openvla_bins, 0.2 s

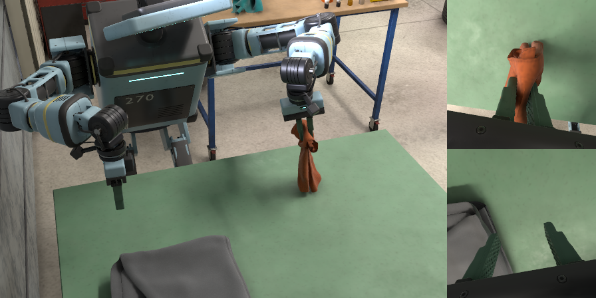R -262 119 1415, 2 86 51, -24 -49 84, 61. L 233 -40 1590, 20 79 58, -98 20 7, 14. Base. Camera 1091, 0 -81 -59

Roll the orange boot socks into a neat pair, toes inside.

128 128 128 128 128 128 141 113 130 128 129 129 127 22 128 128 128
